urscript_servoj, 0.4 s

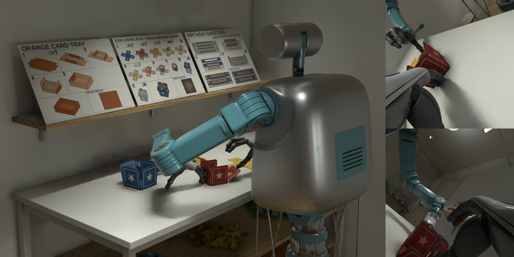R joints 72 54 -112 101 41 44 17, 421 -82 87, 23 82 -53, 15 51 85, 70, tips 15 4 125, 21 89 125, 4 90 125. L joints 56 37 -60 89 86 -67 -72, 482 131 5, 17 -2 -98, 26 96 3, 96, tips 14 28 114, 21 -122 114, 5 -121 115. Torso joints 281. Base. Camera -1038 1564 740, 70 -68 -24, -69 -72 1
servoj([1.2602, 0.9420, -1.9540, 1.7559, 0.7101, 0.7756, 0.2905]) # right
rq_move(68) # right
set_thumb([0.015, 0.004, 0.125]) # right
set_index([0.021, 0.089, 0.125]) # right
set_middle([0.004, 0.090, 0.125]) # right
servoj([0.9731, 0.6502, -1.0485, 1.5561, 1.5078, -1.1733, -1.2528]) # left
rq_move(0) # left
set_thumb([0.014, 0.028, 0.114]) # left
set_index([0.021, -0.122, 0.114]) # left
set_middle([0.005, -0.121, 0.115]) # left
set_torso([0.281])
set_base([0.000, 0.000, 0.0000])

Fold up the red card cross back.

servoj([1.3010, 0.9249, -1.9344, 1.8187, 0.7369, 0.6325, 0.2867]) # right
rq_move(67) # right
set_thumb([0.015, 0.004, 0.124]) # right
set_index([0.022, 0.089, 0.125]) # right
servoj([0.9775, 0.6429, -1.0593, 1.5501, 1.4890, -1.1758, -1.2529]) # left
set_index([0.020, -0.121, 0.115]) # left
set_middle([0.005, -0.121, 0.116]) # left
set_base([0.000, 0.000, 0.0004])
